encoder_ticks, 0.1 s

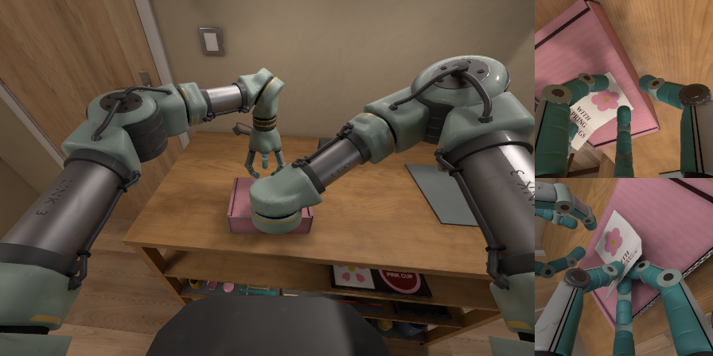R joints 108 9 -115 127 -161 101 93, 492 -2 116, 71 3 -70, -70 -3 -71, 0, tips 0 -8 146, 5 4 145, -7 4 144. L joints 99 6 -100 60 -110 105 23, 595 16 118, -1 0 -100, 100 4 -1, 40, tips 0 28 147, 24 -14 147, -24 -14 146. Torso joints 298. Base. Head 1 42. Camera 110 1 529, 74 1 -67, 2 -100 0
3281,2147,737,3494,214,3199,3110,0,0,-8,146,5,4,145,-7,4,144,3180,2112,907,2735,796,3241,2309,40,0,28,147,24,-14,147,-24,-14,146,298,0,0,2048,2059,2525

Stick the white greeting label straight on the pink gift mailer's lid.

3266,2135,715,3500,188,3204,3135,0,0,3,141,-4,-2,138,2,-2,139,3155,2093,907,2731,785,3218,2334,40,0,28,147,25,-14,147,-24,-14,147,297,0,0,2048,2058,2526
